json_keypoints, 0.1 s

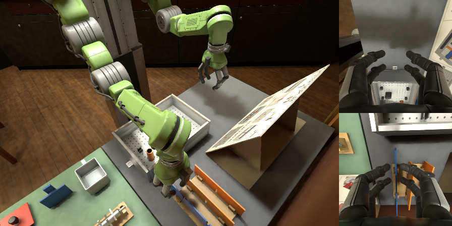R 609 -240 90, -1 0 -100, 0 100 0, 20, tips 18 -18 146, 18 18 146, -18 17 146, -18 -18 146. L 410 159 136, 0 0 -100, 100 0 0, 45, tips 18 31 146, 18 -30 146, -18 -30 146, -18 30 146. Base. Camera 801 -383 660, -54 42 -73, 66 75 -6
{"right": {"points": [609.7, -240.0, 210.4, 609.0, -260.2, 90.5, 608.8, -220.6, 90.4], "thumb": [18.5, -18.0, 146.4], "index": [18.4, 17.6, 146.3], "middle": [-18.4, 17.5, 146.4], "ring": [-18.4, -18.0, 146.2]}, "left": {"points": [409.7, 159.1, 255.5, 442.3, 159.5, 135.6, 377.2, 159.3, 135.5], "thumb": [18.4, 30.6, 146.4], "index": [18.4, -30.4, 146.2], "middle": [-18.4, -30.3, 146.3], "ring": [-18.4, 29.9, 146.3]}, "base": [0.0, 0.0, 0.000]}

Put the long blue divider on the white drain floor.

{"right": {"points": [610.3, -239.5, 202.5, 609.9, -259.4, 82.5, 609.7, -219.5, 82.5], "thumb": [18.4, -18.2, 146.5], "middle": [-18.4, 17.8, 146.5], "ring": [-18.4, -18.3, 146.3]}, "left": {"points": [409.8, 158.9, 255.6, 442.4, 159.3, 135.6, 377.4, 159.1, 135.5], "thumb": [18.4, 30.9, 147.1], "index": [18.4, -30.7, 146.1], "middle": [-18.4, -30.7, 146.2], "ring": [-18.4, 29.9, 146.2]}, "base": [0.1, 0.0, 0.000]}
